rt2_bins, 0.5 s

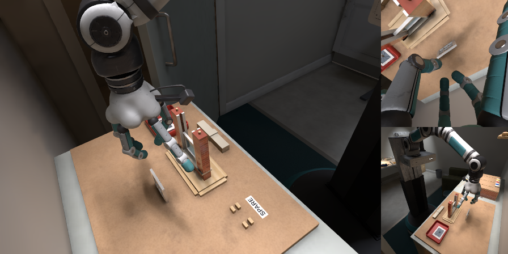R 761 -23 195, -1 0 -100, 98 21 -1, 27, tips 0 -21 146, 112 -36 130, 13 17 147, -13 17 147, -112 -36 130. Camera 747 347 551, -16 -72 -67, -94 31 -11

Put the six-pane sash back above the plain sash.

0 133 130 65 128 128 128 211 128 128 128 129 128 127 128 128 128 128 128 128 128 128 128
